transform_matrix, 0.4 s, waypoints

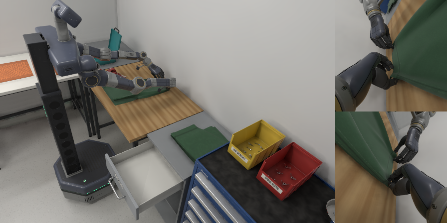R 735 -91 817, 45 14 -88, 6 98 19, 0, tips 15 49 120, 22 59 126, 5 49 122, -13 50 122, -28 52 109. L 729 57 829, 39 -7 -92, -19 97 -16, 31, tips 15 -24 124, 21 -69 125, 4 -70 125, -12 -70 122, -27 -71 110. Base. Camera -215 -1338 1857, 47 61 -63, 83 -56 8
right matrix: -0.889 0.060 0.454 0.735 0.138 0.980 0.141 -0.091 -0.437 0.188 -0.880 0.817; gripper: 0.000; thumb: 0.015 0.049 0.120; index: 0.022 0.059 0.126; middle: 0.005 0.049 0.122; ring: -0.013 0.050 0.122; little: -0.028 0.052 0.109
left matrix: -0.899 -0.195 0.393 0.729 -0.240 0.968 -0.070 0.057 -0.367 -0.157 -0.917 0.829; gripper: 0.031; thumb: 0.015 -0.024 0.124; index: 0.021 -0.069 0.125; middle: 0.004 -0.070 0.125; ring: -0.012 -0.070 0.122; little: -0.027 -0.071 0.110
base: 0.000 0.000 0.000

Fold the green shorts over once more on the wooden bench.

right matrix: -0.887 0.063 0.457 0.735 0.138 0.981 0.133 -0.091 -0.440 0.181 -0.879 0.815; thumb: 0.021 0.076 0.103; index: 0.020 0.033 0.115; middle: 0.005 0.046 0.120
left matrix: -0.885 -0.314 0.343 0.728 -0.347 0.937 -0.036 0.059 -0.310 -0.151 -0.939 0.831; gripper: 0.042; thumb: 0.015 -0.018 0.124; index: 0.021 -0.075 0.125; middle: 0.004 -0.076 0.125; ring: -0.012 -0.075 0.122; little: -0.027 -0.077 0.110
